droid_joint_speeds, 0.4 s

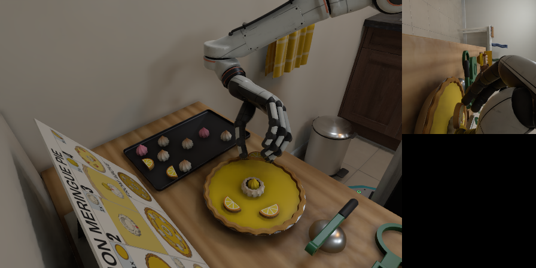R joints 55 56 61 -84 -131 41, 564 -365 944, 65 35 -67, -37 92 12, 41, tips 19 34 177, 30 97 178, 6 95 177, -18 90 173, -39 94 155. Torso joints 517. Camera 991 -122 1370, -56 -57 -60, -68 73 -6

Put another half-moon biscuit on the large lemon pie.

[-0.01, 0.07, -0.01, -0.06, 0.06, -0.10, 0.81, 0.000, 0.000, 0.000, 0.000, 0.000, 0.000, 0.000, 0.000, 0.000, 0.000, 0.000, 0.000, 0.000, 0.000, 0.000, 0.000]
